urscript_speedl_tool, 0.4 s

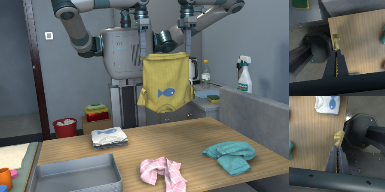R -12 99 1302, 0 100 0, -26 0 97, 4. L 212 99 1362, 0 100 0, 26 0 -96, 4. Base. Camera 478, -1 23 97, 100 5 0

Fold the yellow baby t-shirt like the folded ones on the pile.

speedl(in_tool([0.000, 0.000, 0.000, 0.00, 0.00, 0.00]), a=5) # right
rq_move(243) # right
speedl(in_tool([0.000, 0.000, 0.000, 0.00, 0.00, 0.00]), a=5) # left
rq_move(243) # left
set_base([0.000, 0.000, 0.000])
